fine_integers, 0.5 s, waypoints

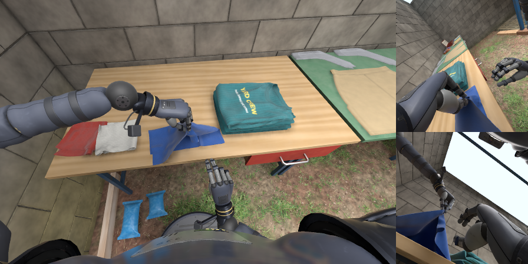R 332 -66 857, 99 16 4, -5 1 100, 30, tips 15 24 125, 23 69 125, 6 69 125, -10 40 66, -21 39 60. L 433 5 951, 3 -26 -97, -12 96 -26, 0, tips 14 -38 125, 17 -51 126, 7 -45 63, -10 -43 56, -22 -42 51. Base. Head -5 55. Camera 122 -6 1372, 57 -5 -82, -9 -100 0
33229,-6597,85690,10813,13011,13354,2987,1525,2423,12467,2327,6910,12515,644,6911,12545,-996,4021,6615,-2134,3928,5979,43273,508,95120,-1891,30924,-4107,0,1423,-3769,12462,1669,-5131,12560,655,-4474,6284,-1013,-4341,5579,-2185,-4170,5096,0,0,0,-875,9604

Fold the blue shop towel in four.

33387,-4052,84742,9860,10074,13312,3028,1537,2381,12475,2325,6929,12517,642,6934,12553,-998,4022,6618,-2105,3932,5993,41993,532,95108,-1886,30934,-4096,0,1920,-7174,10794,2365,-1754,10666,656,-4398,6340,-1017,-4312,5564,-2127,-4097,5120,0,0,-1,-852,9599
